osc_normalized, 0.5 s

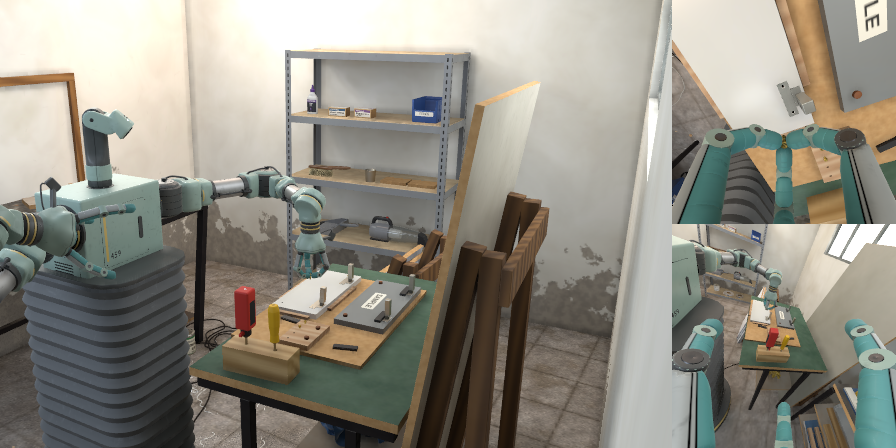R 374 -300 462, 19 94 -29, 95 -25 -17, 142, tips 0 -82 147, 71 41 147, -71 41 147. L 423 424 127, 0 -1 -100, 98 19 0, 6, tips 0 12 132, 9 -6 132, -9 -5 132. Base. Camera 1343 -1160 859, -44 85 -29, 88 47 1

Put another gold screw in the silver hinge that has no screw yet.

[0.002, 0.004, 0.000, 0.000, 0.000, 0.000, -1.00, 0.000, 0.000, 0.000, 0.000, 0.000, 0.000, 0.000, 0.000, 0.000, 0.065, 0.176, -0.410, 0.000, 0.000, 0.000, 0.95, 0.000, 0.000, 0.000, 0.000, 0.000, 0.000, 0.000, 0.000, 0.000, 0.000, 0.000, 0.000]
